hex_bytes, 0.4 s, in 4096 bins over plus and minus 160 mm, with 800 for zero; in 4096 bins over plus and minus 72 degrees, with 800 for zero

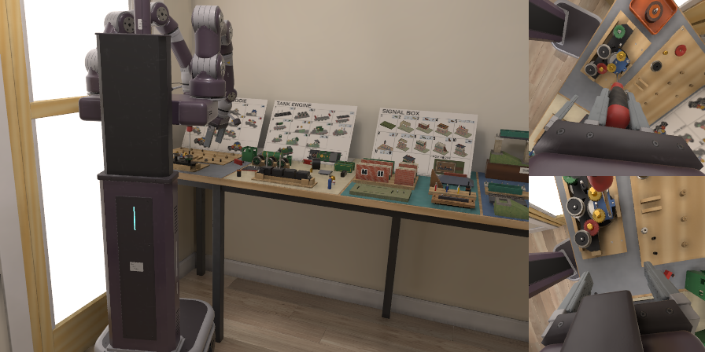R -211 394 2014, -28 95 12, 37 0 93, 94. L -318 309 2065, 0 100 -1, -12 1 99, 30. Base. Camera 507, 1 26 97, 100 -3 0

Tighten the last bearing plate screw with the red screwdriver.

8008008008008008000008087EE8008047FED9FC7F800800800
